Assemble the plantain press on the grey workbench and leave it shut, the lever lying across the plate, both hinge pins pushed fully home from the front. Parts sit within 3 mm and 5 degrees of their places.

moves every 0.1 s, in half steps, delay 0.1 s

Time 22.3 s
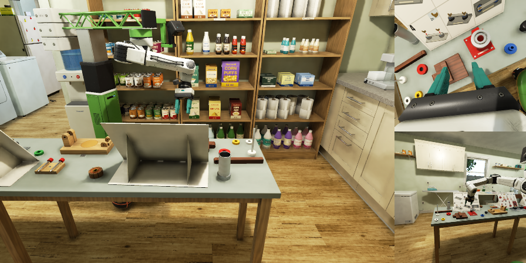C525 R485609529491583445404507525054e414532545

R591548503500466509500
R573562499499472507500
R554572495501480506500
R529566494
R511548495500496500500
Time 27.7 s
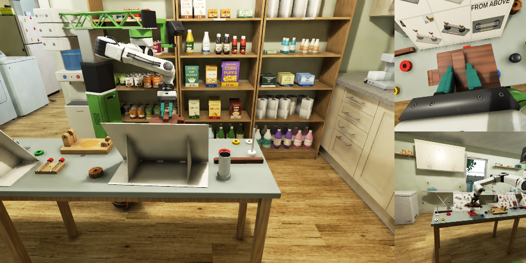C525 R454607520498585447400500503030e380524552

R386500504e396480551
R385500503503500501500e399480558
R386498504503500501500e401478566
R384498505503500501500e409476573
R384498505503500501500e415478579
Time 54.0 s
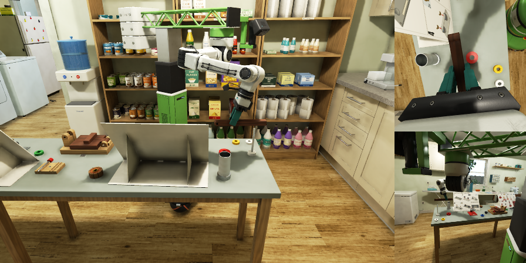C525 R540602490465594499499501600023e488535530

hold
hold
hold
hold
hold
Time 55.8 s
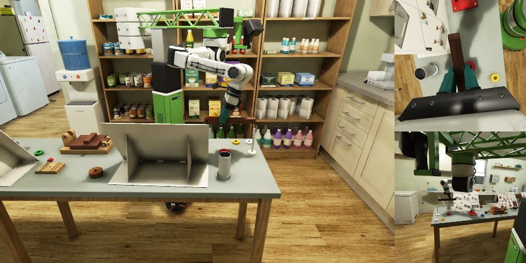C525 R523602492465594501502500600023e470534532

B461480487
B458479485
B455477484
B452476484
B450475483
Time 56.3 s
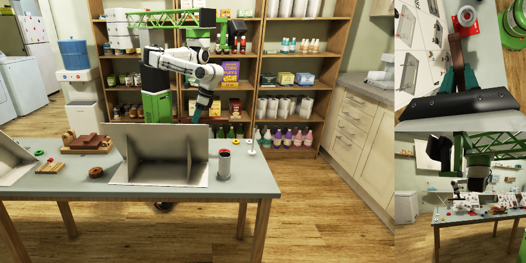C525 R489602493466594503508500600023e437534536

B449474482
B448473482
B447473482
B447473482
B448474482
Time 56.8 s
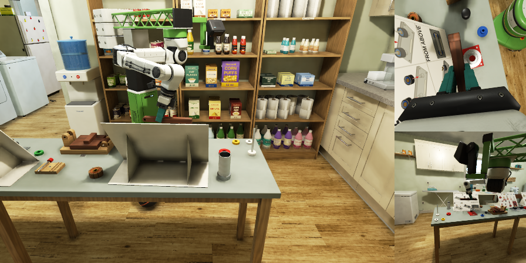C525 R446602498466594505515500599023e397534544

B450474483
B451475484
B453476484
B457478485
B460480486
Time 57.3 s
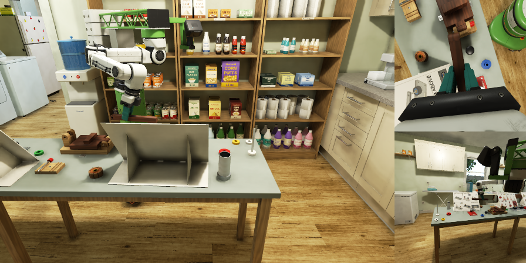C525 R407602504466594507521500598023e361534554

B464481487
B468483489
B472486491
B477488492
B482491493
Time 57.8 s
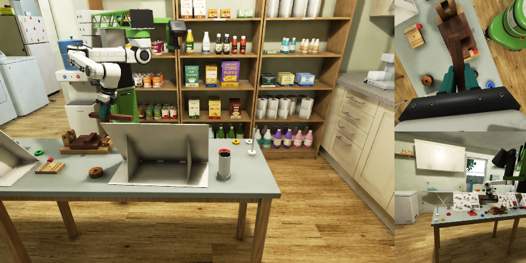C525 R380602510467594509525500597023e339534561

B487494496
B493496498
hold
hold
R501498502
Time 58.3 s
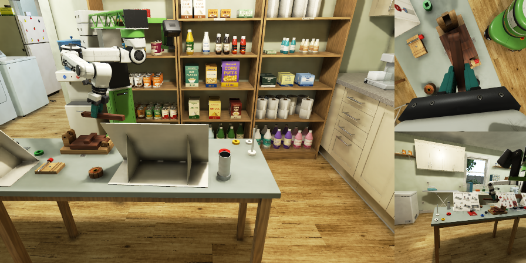C525 R373602512467594509526500597023e334534562

hold
hold
R486506503498496501500
R469514505494492501500
R448522508491488500500
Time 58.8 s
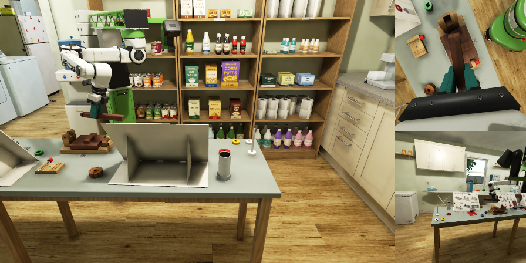C525 R371603512466594506523502597023e332534565

R433528509487484502500
R423534512485480501500
R419538512485478501500
R427546510487482502500
R442550509489486501500
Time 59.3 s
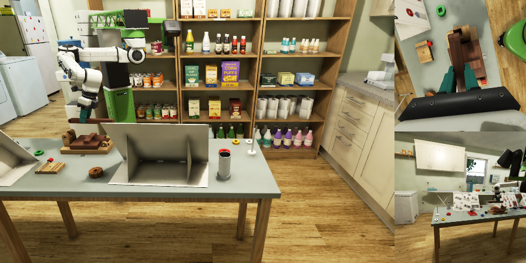C525 R351613515465593489507514599023e320537582

R462546506492490502500
R479536504
R494520501498498501500
hold
hold
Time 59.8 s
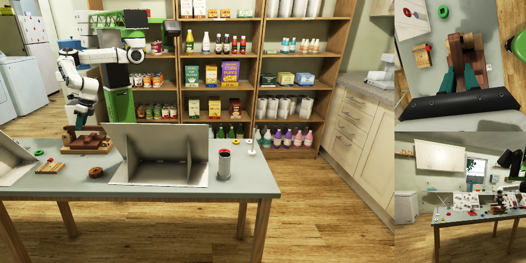C525 R346621516465592484502518598023e317541586

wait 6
R498498501
hold
hold
hold
R498508501
R497516504
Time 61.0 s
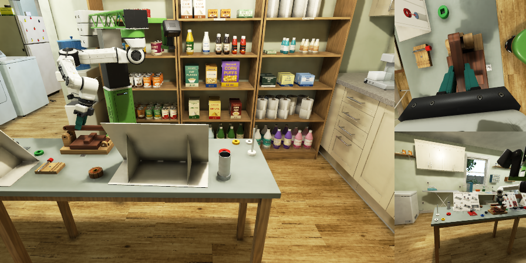C525 R346621516465592484502518598023e317542587

R499514507
R500508509502500499500
R499510503511500499500
R499516498520500499500
R501522497524502499500
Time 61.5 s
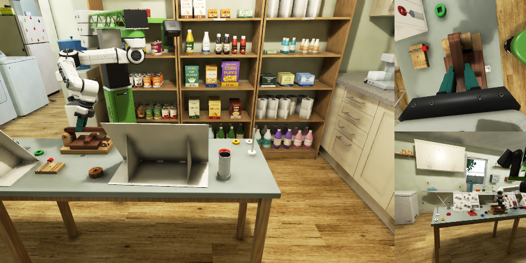C525 R345625517465593489502513599023e318544584

R499524498522500500500
R500522500
R500518500
R500510500500500500500
hold
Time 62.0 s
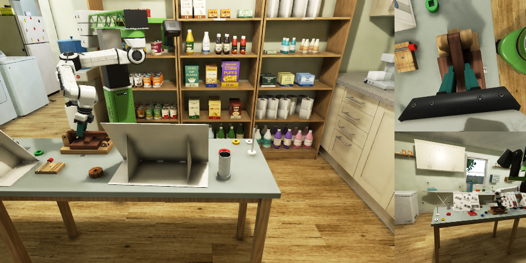C525 R346631517465594500502500600023e321547579

R498500501
hold
R498500501500500500517
hold
hold
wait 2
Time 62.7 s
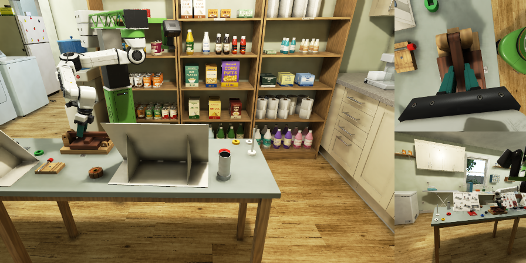C525 R345631517466594501502500600031e321547580

hold
R502496499
R504482498500494500500
R504466495498486501500
R501458493497478504500
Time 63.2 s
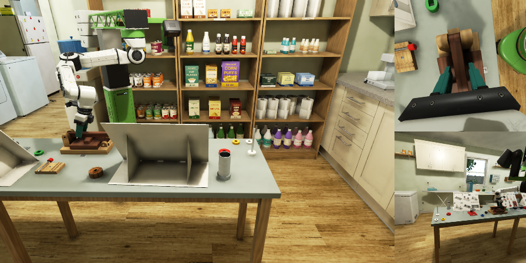C525 R346629516465594499499500600040e321544580

R496460488497470504500
R489466483497466504500
R486474480497464504500
R482482478496462505500
R479488477495462503489
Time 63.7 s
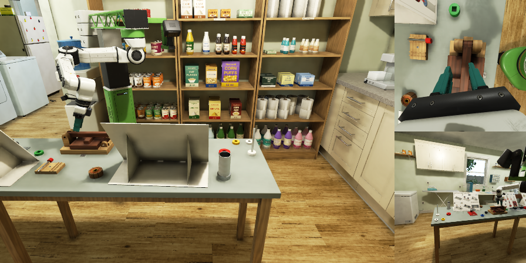C525 R344620512464592487470502595040e319537584

R477494478496462502500
R477496478497462504500
R477498478496464505500
R477498476496464505500
R477498476496464505500
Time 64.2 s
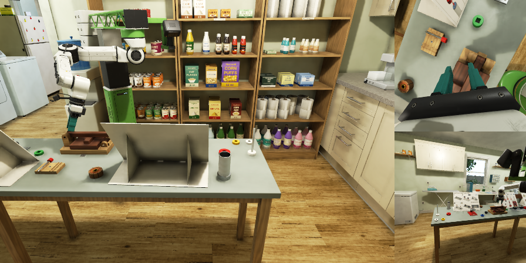C525 R338619506469591472440504580029e316536589

R477498478495462503500
R477498478496462502500
R477500478497464504500
R479500477496464505500
R478500480495462503500
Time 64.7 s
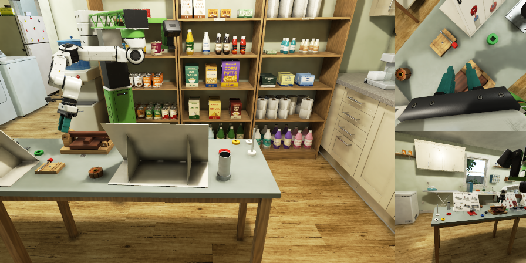C525 R332618500477589460416503555029e314537595

R477500478495462503500
R479504477496462505500
R479510477496462505500
R477516478497464504500
R479530477497464504500
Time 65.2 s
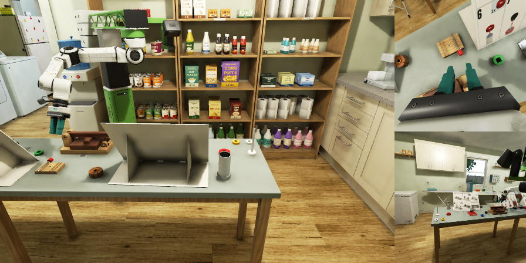C525 R326620494490587451403502523029e313542598

R484542477496466502500
R488546481496478502500
R494542488496488502500
R499526494
R500510500
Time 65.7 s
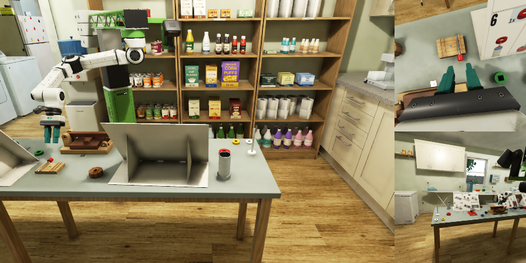C525 R323631490499586448400500502029e314554597

hold
hold
hold
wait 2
R499516489
R498534479
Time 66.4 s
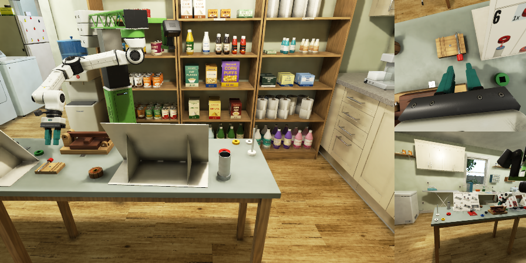C525 R323631489499585448400500502029e314555597

R500556469
R500564464
R502558468
R502540477
R498520487
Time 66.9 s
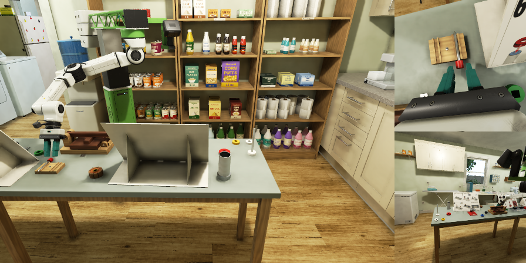C525 R323645481499585448400500502029e320565588

R500506496
R500498500501500502500
R500498500501500502471
R500500500500500500500
hold
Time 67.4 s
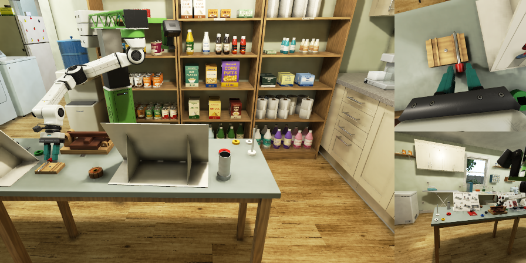C525 R323647480499586448400500502029e320566587

hold
hold
hold
hold
hold
R498478501
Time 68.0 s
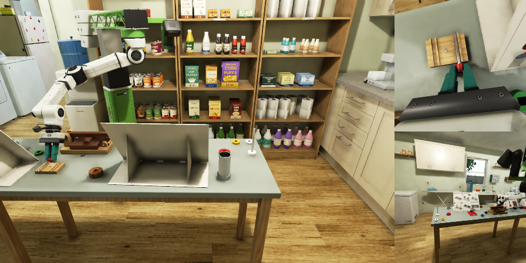C525 R323647480499586448400500502019e320566587

R498456501
R500428500
R503410505
R502402526
R504412552
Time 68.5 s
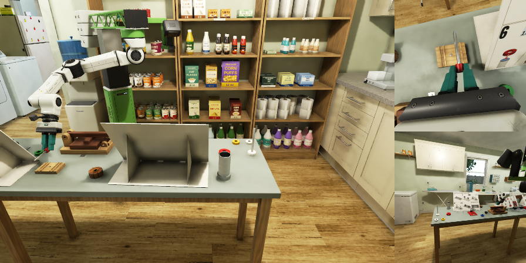C525 R322628483499585448400500502019e316553591

R508442577
R509470597
R510490607
R510498612
R510502612
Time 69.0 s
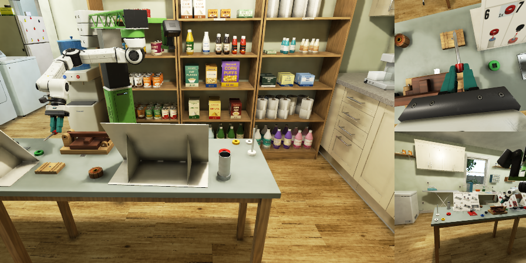C525 R325620507499585448400500502019e309542614

R510502612
R512502611
R512502611
R510500612
R509506610
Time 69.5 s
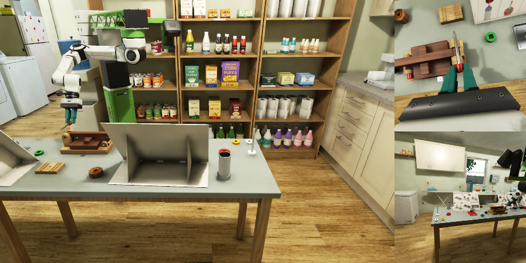C525 R328620536499585448400500502019e309537641

R509522597
R509540574
R506550542
R503546514
R498528501
